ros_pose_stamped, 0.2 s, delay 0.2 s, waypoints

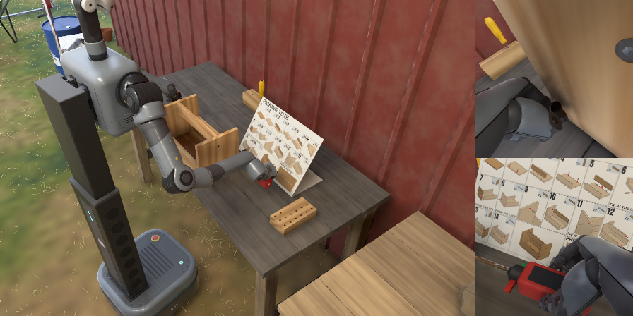R 477 -387 855, 9 43 -90, 98 -18 1, 35, tips 16 20 123, 26 71 125, 6 72 124, -15 73 120. L 559 210 827, -15 -20 -97, -82 57 1, 0, tips 37 -62 103, 25 -42 64, 6 -41 65, -13 -38 59. Base. Camera -480 -1200 2048, 53 54 -66, 70 -71 -1
right_pose: {position: {x: 0.4770, y: -0.3871, z: 0.8545}, orientation: {x: -0.746, y: -0.626, z: -0.179, w: 0.141}}
right_gripper: {position: 0.0350}
right_thumb: {thumb_x: 0.0159, thumb_y: 0.0200, thumb_z: 0.1234}
right_index: {index_x: 0.0257, index_y: 0.0713, index_z: 0.1249}
right_middle: {middle_x: 0.0056, middle_y: 0.0719, middle_z: 0.1240}
right_ring: {ring_x: -0.0149, ring_y: 0.0726, ring_z: 0.1205}
left_pose: {position: {x: 0.5589, y: 0.2099, z: 0.8270}, orientation: {x: 0.462, y: -0.878, z: 0.053, w: 0.113}}
left_gripper: {position: 0.0000}
left_thumb: {thumb_x: 0.0368, thumb_y: -0.0624, thumb_z: 0.1030}
left_index: {index_x: 0.0247, index_y: -0.0422, index_z: 0.0641}
left_middle: {middle_x: 0.0056, middle_y: -0.0406, middle_z: 0.0646}
left_ring: {ring_x: -0.0130, ring_y: -0.0378, ring_z: 0.0593}
base: {forward: 0.0000, left: 0.0000, turn_left: 0.000}

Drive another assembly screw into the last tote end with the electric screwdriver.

right_pose: {position: {x: 0.4767, y: -0.3824, z: 0.8563}, orientation: {x: -0.743, y: -0.627, z: -0.183, w: 0.149}}
right_gripper: {position: 0.0207}
right_thumb: {thumb_x: 0.0239, thumb_y: 0.0721, thumb_z: 0.0981}
right_index: {index_x: 0.0229, index_y: 0.0388, index_z: 0.1124}
right_middle: {middle_x: 0.0056, middle_y: 0.0539, middle_z: 0.1171}
right_ring: {ring_x: -0.0169, ring_y: 0.0662, ring_z: 0.1196}
left_pose: {position: {x: 0.5591, y: 0.2087, z: 0.8275}, orientation: {x: 0.461, y: -0.879, z: 0.053, w: 0.111}}
left_gripper: {position: 0.0006}
left_thumb: {thumb_x: 0.0369, thumb_y: -0.0679, thumb_z: 0.0991}
left_index: {index_x: 0.0248, index_y: -0.0421, index_z: 0.0646}
left_middle: {middle_x: 0.0056, middle_y: -0.0408, middle_z: 0.0642}
left_ring: {ring_x: -0.0128, ring_y: -0.0379, ring_z: 0.0593}
base: {forward: 0.0000, left: 0.0000, turn_left: 0.001}
